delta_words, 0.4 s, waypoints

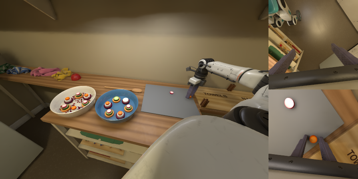R 432 466 521, 0 100 0, 88 0 48, 42. L -487 103 -221, 0 100 0, -73 0 -68, 128. Base. Head -43 38. Camera 1338, 0 61 79, 100 0 0

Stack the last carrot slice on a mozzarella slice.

R right 0 tipaway 0 close 4 L right 0 B500500500 E500500
